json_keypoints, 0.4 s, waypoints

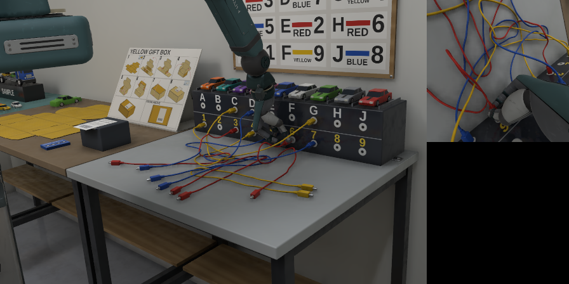R 671 120 34, 55 -44 -71, -29 70 -66, 1, tips 16 35 124, 16 56 126, 7 45 62. Base. Camera -28 -909 407, 41 87 -28, 89 -44 -7
{"arm": {"points": [604.2, 172.2, 119.0, 673.6, 112.4, 40.8, 667.5, 126.9, 27.1], "thumb": [16.0, 34.9, 124.3], "index": [16.0, 56.4, 126.0], "middle": [6.7, 45.1, 62.3]}, "base": [0.0, 0.0, 0.000]}

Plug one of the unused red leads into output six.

{"arm": {"points": [612.8, 173.6, 120.4, 682.0, 114.6, 41.5, 675.9, 128.4, 28.4], "thumb": [18.3, 50.5, 118.7], "index": [18.6, 41.8, 120.5], "middle": [6.6, 45.1, 62.2]}, "base": [0.1, 0.0, 0.000]}
